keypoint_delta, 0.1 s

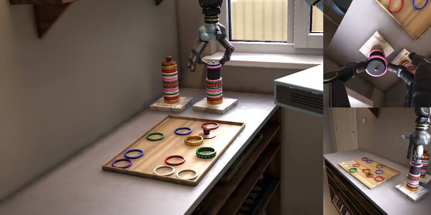R 185 467 1868, 0 100 0, -99 0 -14, 52, tips 0 -39 163, 30 95 176, 0 36 166, -30 97 176. Camera 671, -3 33 94, 100 8 0

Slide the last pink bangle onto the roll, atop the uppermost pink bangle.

R501523500485500499514500503t500508497i500500500m500487496r500500500
